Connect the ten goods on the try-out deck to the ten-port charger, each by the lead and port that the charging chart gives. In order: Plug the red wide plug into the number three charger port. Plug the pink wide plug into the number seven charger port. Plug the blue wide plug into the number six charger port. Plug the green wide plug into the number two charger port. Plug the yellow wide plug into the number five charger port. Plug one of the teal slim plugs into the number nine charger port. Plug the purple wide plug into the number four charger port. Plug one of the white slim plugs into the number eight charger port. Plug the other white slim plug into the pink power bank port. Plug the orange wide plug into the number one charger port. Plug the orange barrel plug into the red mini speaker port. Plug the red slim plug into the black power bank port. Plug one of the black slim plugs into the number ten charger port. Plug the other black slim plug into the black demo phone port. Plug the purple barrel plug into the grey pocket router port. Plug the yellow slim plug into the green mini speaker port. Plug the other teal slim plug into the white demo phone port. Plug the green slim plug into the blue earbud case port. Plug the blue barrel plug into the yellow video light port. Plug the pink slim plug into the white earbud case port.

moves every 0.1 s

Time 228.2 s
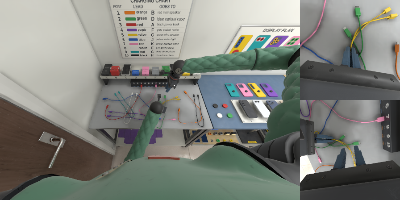C555 R528656386475597500499500600024e650558343 L520685362520583552593501463002e454683228 E491554

R439503509500501504500e455511537
R438504502501501504500e455510534
R436505498501500504500e453513532
R438506497501500504500e456516527
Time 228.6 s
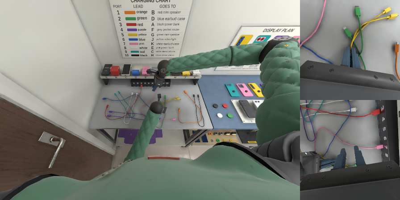C555 R502658388470595500500500600024e632561357 L520685362520583552593501463002e455683228 E491554

R437506497501500504500e452517526
R437506497501500504500e451516524
R438506497500500504500e452516521
R437506497500500504500e450517519
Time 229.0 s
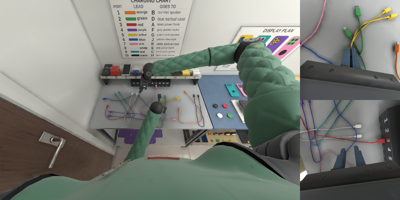C555 R475661387465593500499500600024e611568367 L521685362520583552593501463002e455683228 E491554

R437505497501500504500
R438505497501500504500
R437506496500500504500e447517512
R438506497500500503500
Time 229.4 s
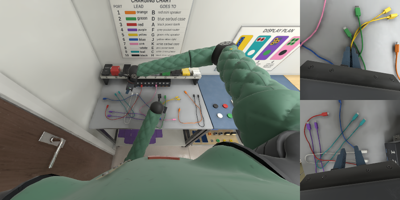C555 R449664386459591499499500600024e590574374 L521685362520583552593501463002e456683228 E491554

R437506497501500503500
R439506497501500503500e446518504
R438506497501500503500e444515502
R439507497500500503500e444516499
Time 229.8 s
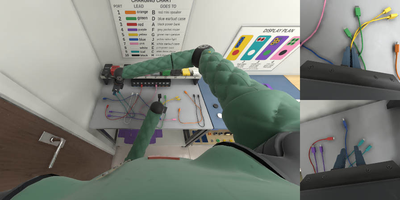C555 R422667385456590500499500600024e566580376 L521685362520583552593501463002e456683228 E491554

R444509498500501503500e448518496
R457514498
R473517499501500501500
R488511499
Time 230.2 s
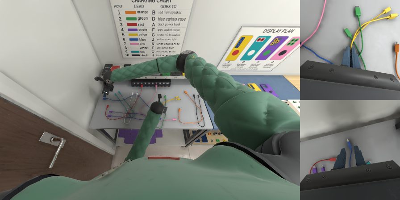C555 R404674385454589499499500600024e549587374 L522685362520583552593500463002e457683228 E491554

R497503499
hold
hold
hold
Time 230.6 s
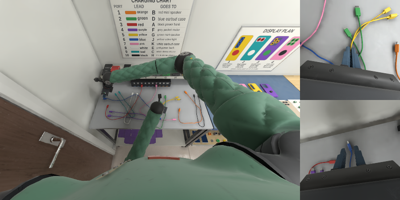C555 R403675385453588500499500600024e548588374 L521685362520583552593500463002e456683228 E491554

hold
hold
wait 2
R499506498500494500500
R498513497500488501500
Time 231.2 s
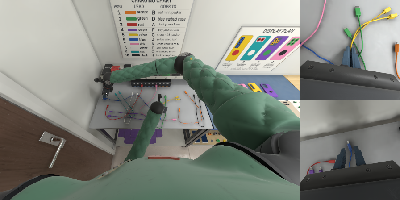C555 R403677384453588497493500600024e548588373 L521685362520583552593500463002e456683228 E491554

R498517497500488501500
R499515498500491500500
R499513499e492509496
R499510499
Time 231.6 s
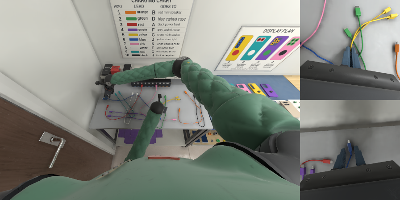C555 R402684384454588492483500598024e546593371 L522685362520583552593500463002e456683228 E491554

R500504499501500500500
hold
R500498499
R500499499500500500475
